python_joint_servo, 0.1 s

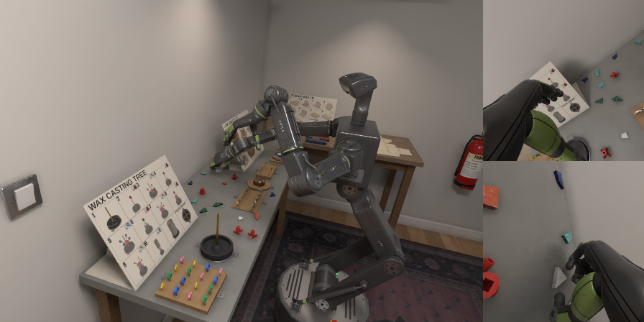R joints 78 7 -96 52 44 -49 22, 695 -43 12, 28 -38 -88, 82 57 1, 25, tips 16 19 107, 16 74 108, 6 43 74, -10 40 66, -22 39 60. L joints 83 68 -31 104 78 -110 27, 428 391 360, 1 0 -100, -100 -1 -1, 96, tips 15 12 123, 21 -106 124, 4 -106 125, -13 -107 122, -28 -104 102. Torso joints 418. Base. Camera 125 1364 736, 27 -88 -40, -94 -33 7
right.servo_j([1.367, 0.117, -1.667, 0.914, 0.764, -0.852, 0.390])
right.gripper.move(0.025)
right.move_thumb(0.016, 0.019, 0.107)
right.move_index(0.016, 0.074, 0.108)
right.move_middle(0.006, 0.043, 0.074)
right.move_ring(-0.010, 0.040, 0.066)
right.move_little(-0.022, 0.039, 0.060)
left.servo_j([1.454, 1.179, -0.545, 1.822, 1.361, -1.914, 0.464])
left.gripper.move(0.096)
left.move_thumb(0.015, 0.012, 0.123)
left.move_index(0.021, -0.106, 0.124)
left.move_middle(0.004, -0.106, 0.125)
left.move_ring(-0.013, -0.107, 0.122)
left.move_little(-0.028, -0.104, 0.102)
torso.move(0.418)
base.move(0.000, 0.000, 0.000)

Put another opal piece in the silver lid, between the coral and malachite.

right.servo_j([1.360, 0.098, -1.666, 0.888, 0.764, -0.849, 0.388])
right.move_ring(-0.010, 0.041, 0.065)
